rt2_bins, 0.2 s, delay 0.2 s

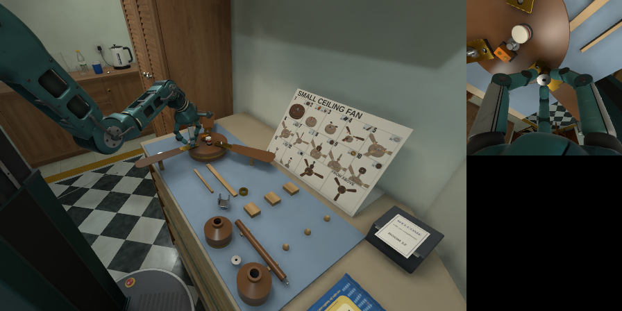R 299 402 93, 0 0 -100, -65 -76 0, 26, tips 0 -21 152, 18 10 153, -19 11 152. Base. Camera 441 -378 566, 3 81 -58, 100 -6 -2

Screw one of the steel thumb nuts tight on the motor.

0 128 128 127 128 128 98 226 128 129 127 124 126 126 130 127 126 128 128 128
